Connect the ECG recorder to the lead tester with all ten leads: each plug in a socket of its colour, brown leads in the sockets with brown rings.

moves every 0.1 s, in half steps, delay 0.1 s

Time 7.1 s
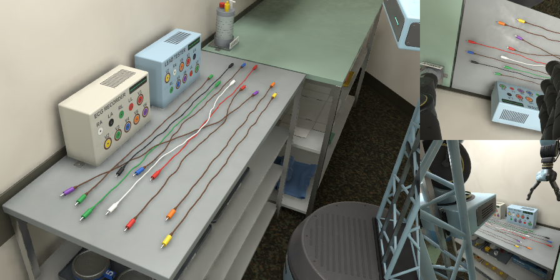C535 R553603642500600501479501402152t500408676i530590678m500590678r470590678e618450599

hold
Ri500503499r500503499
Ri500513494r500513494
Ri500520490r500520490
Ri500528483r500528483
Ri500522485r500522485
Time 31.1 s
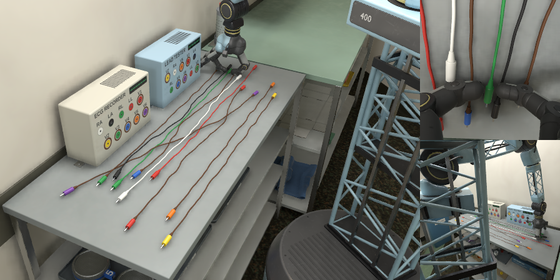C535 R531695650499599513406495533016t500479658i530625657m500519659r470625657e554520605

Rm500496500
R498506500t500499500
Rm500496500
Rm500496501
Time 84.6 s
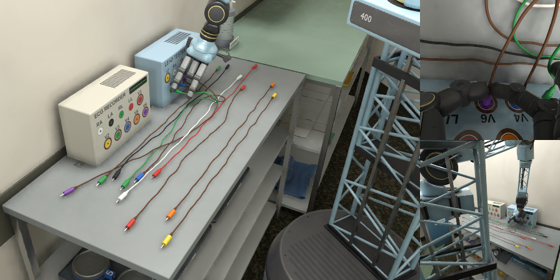C535 R495685608471596498469489405000t500486657i530596676m500509660r470605672e557512604

R492496501t500508494i500515492m500487490r500506496
R496496499t500496500i500522487m500505499r500518487
R498496498t500493500i500521486m500509500
R500496498t500493501i500515488m500510501r500514489
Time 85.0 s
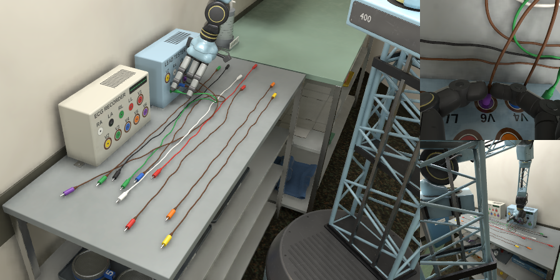C535 R495684607470596499470489405007t500483657i530615664m500513659r470619662e556511603

R502496498t500494500i500509492
R506490497t500498500m500503500
R510482497i500502499m500499500
R520476499500506500500t500501500i500501500m500499500
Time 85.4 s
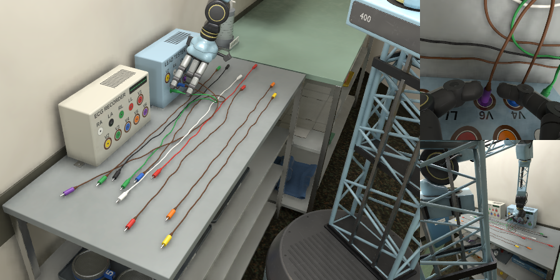C535 R496682607471596499470490405018t500478657i530624657m500519660r470625657e556509602

R533472506500514498500
R547476522500524498500
R561482539499534496500
R579492554499546494500
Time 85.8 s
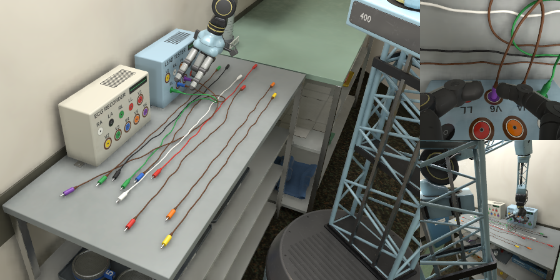C535 R505678611472596503455490411016t500479657i530625657m500519660r470625657e558502600

R589498567499554494500
R596504576499558494500
R595506585497558494500
R593508585497558492500
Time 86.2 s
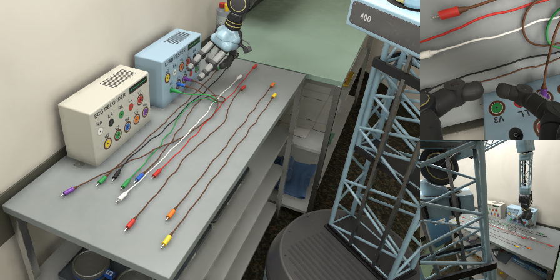C535 R522678624477597511427491432016t500479657i530625657m500519660r470625657e560499600

R589508585497558492500
R581508582495558493500
R579506583495560495500
R571504580495560495500
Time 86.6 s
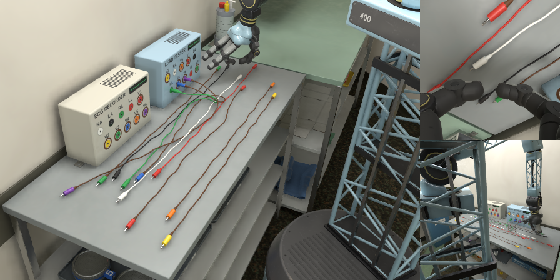C535 R540679642487598515406492468016t500479657i530625657m500519660r470625657e567500607

R562502573496558497500
R549500566496556497500
R542500557496552499500
R530500545496546499500
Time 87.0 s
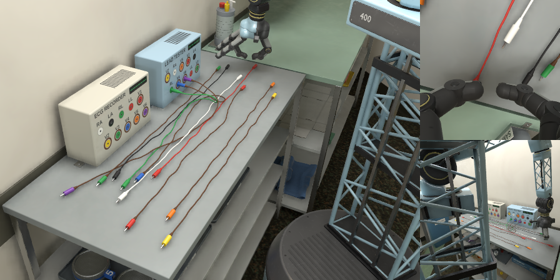C535 R553680658496599515401494513016t500479657i530625657m500519660r470625657e573503614

R520500534498538498500
R511500523498528498500
R506502513498518500500
R505504507500510500500
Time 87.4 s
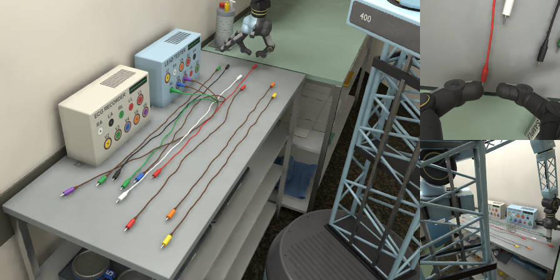C535 R556680663499599513406495533016t500479657i530625657m500519660r470625657e574504615

hold
R500500500
hold
hold
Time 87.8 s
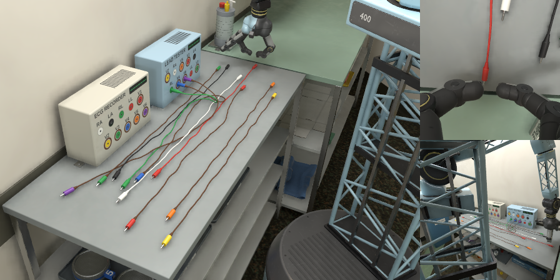C535 R556680663500599513407495536016t500479657i530625657m500519660r470625657e573505615

hold
R500518498
R502538500
R504554499
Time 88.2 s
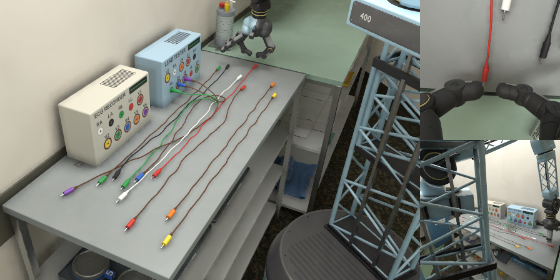C535 R557683663500599513407495536016t500479657i530625657m500519660r470625657e573506615

R504556499
R504548499
R504538498
R500526500
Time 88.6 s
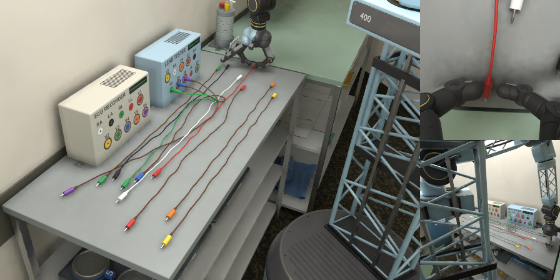C535 R557693663500599513407495536016t500479657i530625657m500519660r470625657e572516618

R500516500
R500508500t500500501
hold
Rt500499502
hold
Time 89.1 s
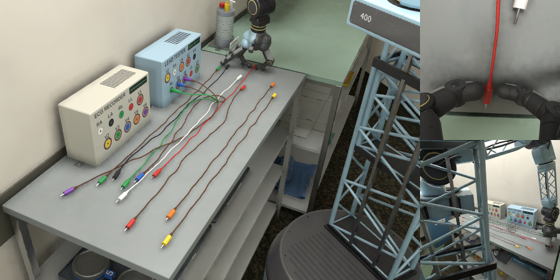C535 R557695663500599513407495536015t500480656i530625657m500518659r470625657e571518619

Rt500500502m500499501
Rt500503502m500496501
hold
Rt500503501m500495500
Rt500503501m500495500
Rt500498501m500500501
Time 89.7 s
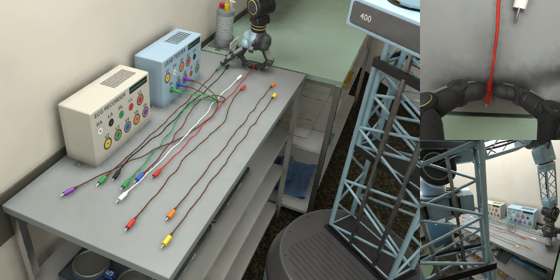C535 R557695663500599513407495536008t500483656i530625657m500514660r470625657e571518619

Rt500506497i500498502m500488493r500496503
Rt500514491i500495505m500476483r500493506
Rt500520487i500491507m500468475r500493506
Ri500492507m500470477r500492506
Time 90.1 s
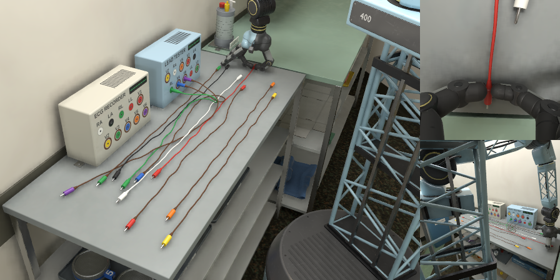C535 R557696664500599513407495536003t500484655i530620661m500511657r470619662e571519619

Rt500521488i500492506m500469478r500492506
Ri500492506r500492506
Rm500469477r500492505
Ri500492506r500492505
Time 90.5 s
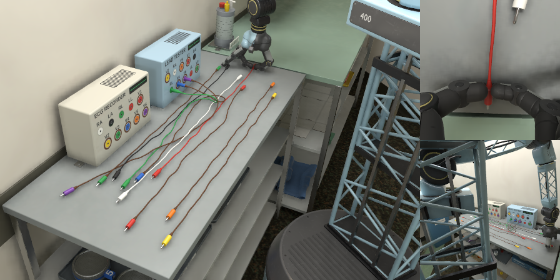C535 R557695664499599513407494536003t500485656i530617663m500511658r470610669e572518620

Rr500492505
R502502498i500492506r500492505
R502496498
R502490498
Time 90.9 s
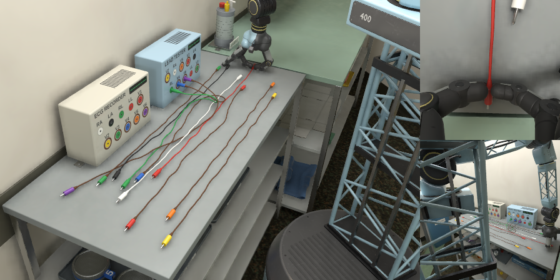C535 R557695664498599514407493536003t500485656i530615665m500511659r470605671e572518620

R502484500i500493505
R502478500
R500478500r500498501
R500486500
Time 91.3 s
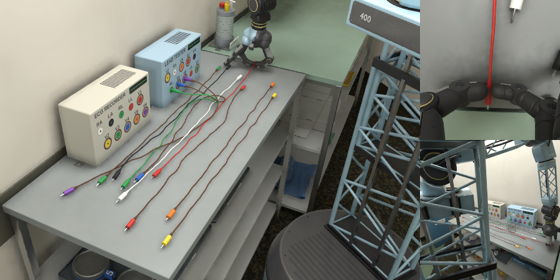C535 R557692663499599513407494536003t500485656i530608670m500511659r470600674e572516619

hold
hold
Rr500498501
hold
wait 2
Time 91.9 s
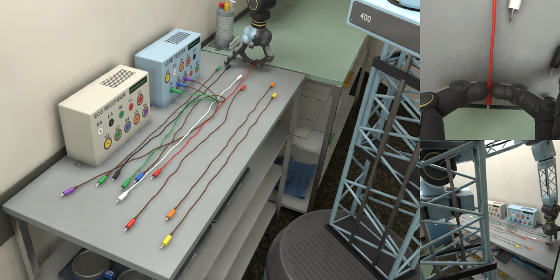C535 R557691664500599513407495536003t500485656i530608671m500511659r470598675e572514618

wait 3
Ri500511492r500515491
Ri500512491r500521486
Ri500511491r500521486
Ri500509492r500517486
Ri500508493
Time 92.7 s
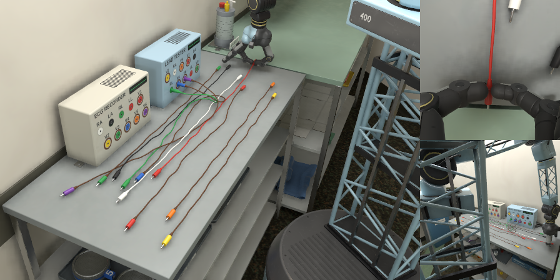C535 R557691664500599513407495536003t500485656i530617664m500511659r470616664e572514618

hold
Ri500507493r500505495
Ri500504496
hold
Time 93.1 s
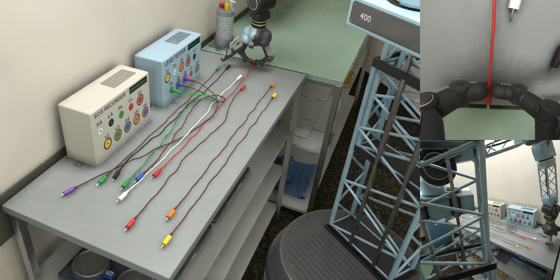C535 R557691664500599513407495536003t500485656i530623659m500511659r470622659e572514618

hold
R499482494500490500500
R498468488500480500500
R494462483500470502500
R487468473500462502500
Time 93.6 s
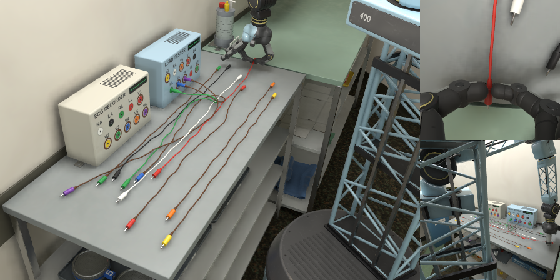C535 R557687662499599513405495530003t500485656i530622659m500511659r470623659e573511617

R475470465500452502500
R466472456498446500500
R453474447498442502500
R444478441498442502500
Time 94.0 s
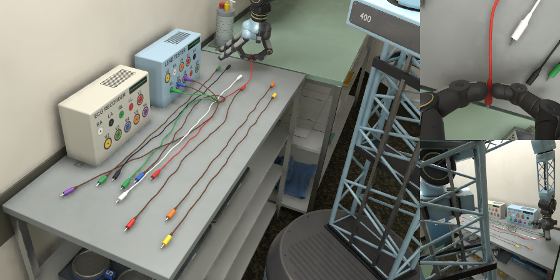C535 R551681654493599512400494493003t500485656i530622659m500511659r470623659e577503616

R431480434500442502500
R420484427498442502500
R413490420498442502500
R413494418498442502500
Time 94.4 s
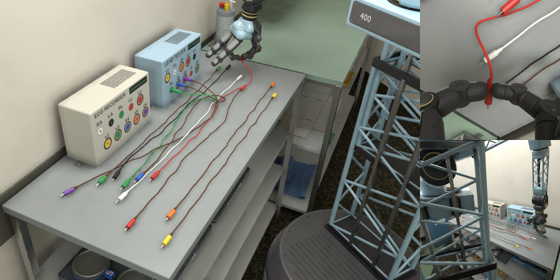C535 R536677640488599507412493453003t500485656i530622659m500511659r470623659e574500612

R415500416497442504500
R421506419496444502500e479516493
R435512430496446502500e479522497
R444518437498450502500e482528502
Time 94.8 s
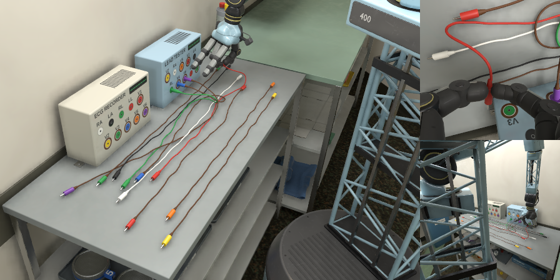C535 R522677626485599501434491425003t500485656i530622659m500511659r470623659e570501610

R458522453498456502500e491532511
R468524468498466502500
R476524483498478502500
R483522490498486500500
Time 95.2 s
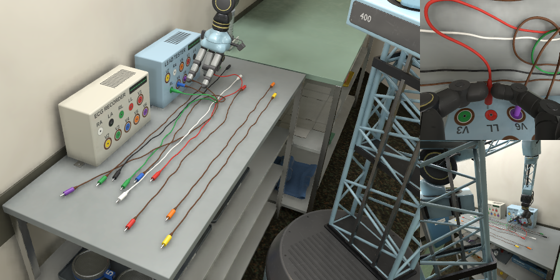C535 R511682615485599495463490408003t500485656i530622659m500511659r470623659e566509611

R490514499
hold
R500500500
hold
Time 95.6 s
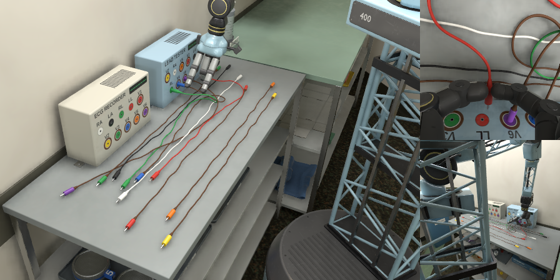C535 R509685614486599494467489406003t500485656i530622659m500511659r470623659e566511612

hold
R487500508497510492500
R472500516496518486500
R466500516497514488500
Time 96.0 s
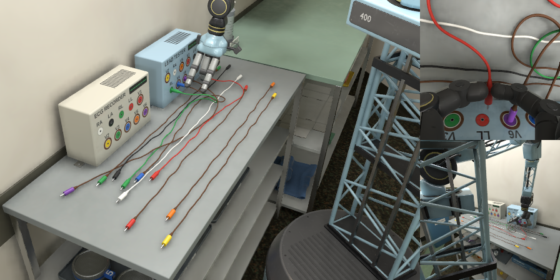C535 R508684615488599493463489408003t500485656i530622659m500511659r470623659e565513612

R473500513
R483500510500500502500
R485500508503498508500
R483498506505496511500
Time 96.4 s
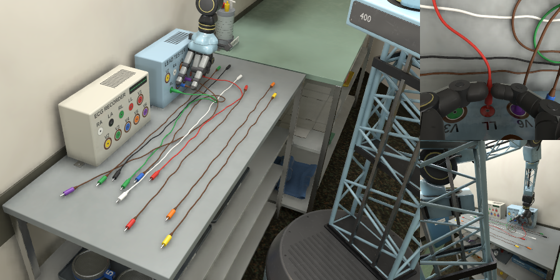C535 R503685618491599493459490409003t500485656i530622659m500511659r470623659e564515612

R483494508505494511500
R485494506503494508500i500504496r500508493
hold
hold
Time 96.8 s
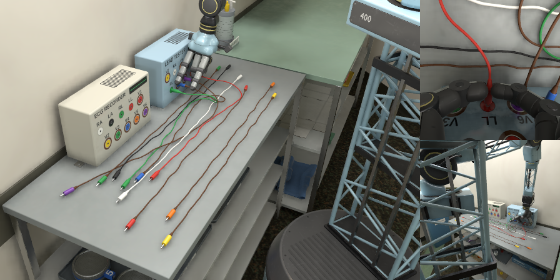C535 R501685619485599495463490407003t500485657i530622659m500511659r470623658e564515612

Rr500499500
R490494501
R486490504501498504500r500499501
R478488505503494508500
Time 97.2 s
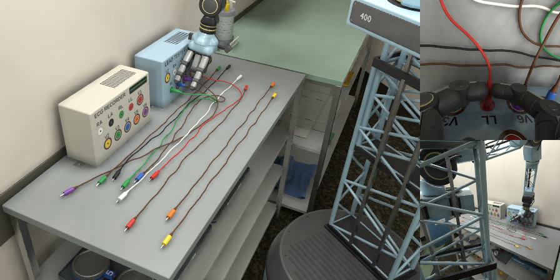C535 R501685619484599495464490407003t500485657i530622659m500511659r470626655e565515613

R475488507503494508500
R475488507503496506500
hold
R478488505r500498502
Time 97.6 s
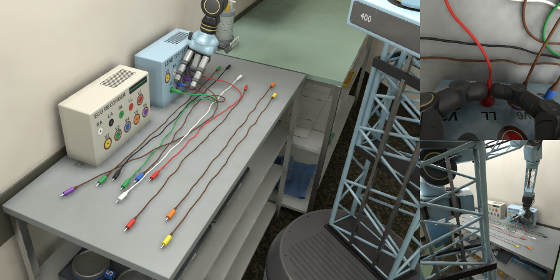C535 R499684620479598497467490406003t500485657i530622659m500511659r470627654e565514613

Rr500495505
Rr500493507
R480490505t500516490i500503497m500475483r500495505
R486490502t500506497i500501499m500491495r500499501
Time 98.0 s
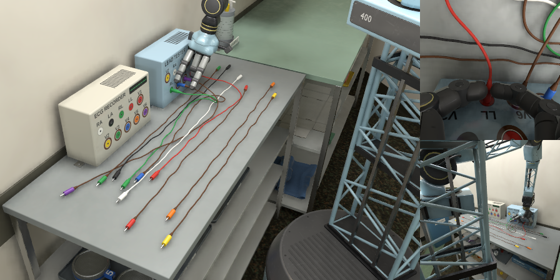C535 R499684620479598496467490406003t500484658i530622659m500511659r470626656e565515613

R492490499t500500499i500501500m500499500r500503497
R496492499t500500499m500501500r500502498
R500494498t500500499i500501499r500502498
R500492498t500500499i500499501m500501499
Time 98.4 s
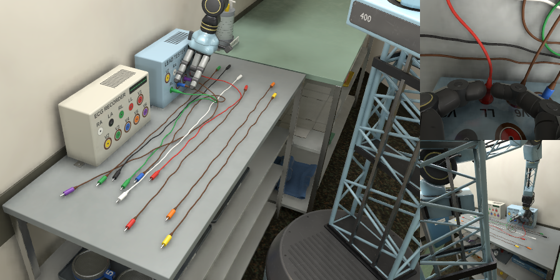C535 R499683619479598497468490406005t500482658i530622660m500511660r470625657e565513613

R500490498t500498499i500498502m500503499r500502498
R503486496t500495499i500501499m500507500r500503497
R511480495
R526474501500508500500t500498500i500503497m500504501r500502497
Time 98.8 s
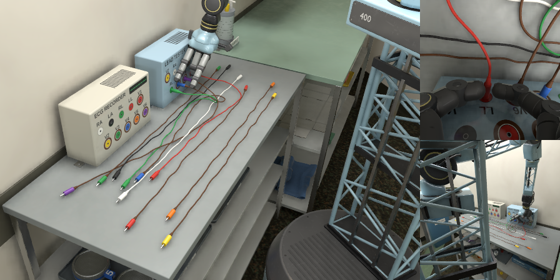C535 R499682619479598497468490406010t500481658i530621660m500514659r470624657e565512612

R543476509500518498500r500501499
R566480524500530498500r500502498
R583490536500542498500t500501500i500501499r500502498
R602498558500554498500
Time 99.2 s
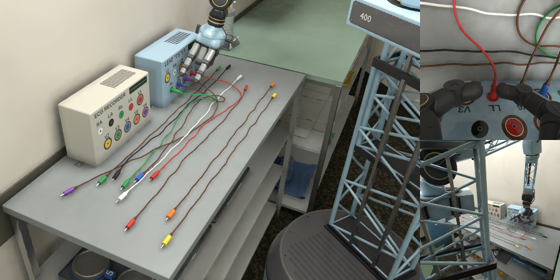C535 R508677621479598499457490410016t500478657i530624657m500518660r470623658e568505610

R610504571499560496500
R609506583499562496500r500503497
R600506588499562496500
R580506589499564494500
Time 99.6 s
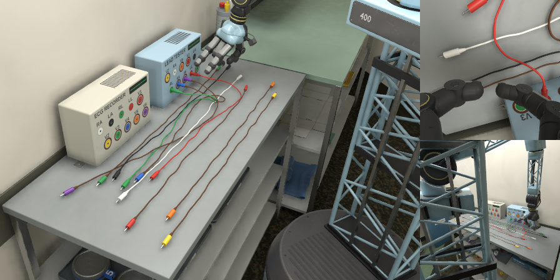C535 R529677635482598507425490435016t500479657i530625657m500518660r470622659e573500612

R555506586499564494500
R517506572499564494500
R485504558497562494500
R446502537498560496500
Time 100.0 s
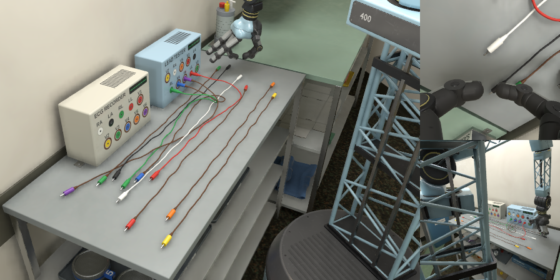C535 R541679653490599512402492481016t500479657i530625657m500518660r470622659e573504614

R424502518499556496500
R415504499499546496500
R420502490500536498500
R442504489500524500500
